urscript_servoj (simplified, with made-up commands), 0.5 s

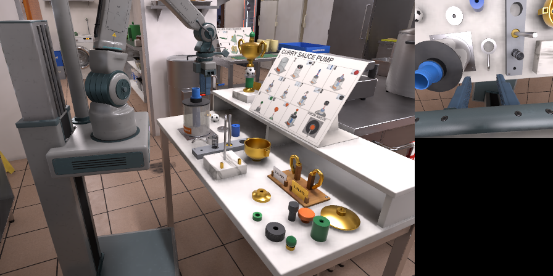R joints -55 12 -32 123 9 47 4, 407 170 233, 0 0 -100, 23 -97 0, 41. Torso joints 494. Base. Camera 212 -935 527, 17 90 -41, 98 -18 0
servoj([-0.9603, 0.2181, -0.5633, 2.1452, 0.1646, 0.8198, 0.0619])
rq_move(160)
set_torso([0.494])
set_base([0.000, 0.000, 0.0000])

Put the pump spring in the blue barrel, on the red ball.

servoj([-0.7237, 0.3753, -0.5460, 2.2607, 0.3524, 0.5871, -0.3209])
set_base([0.000, 0.000, 0.0004])
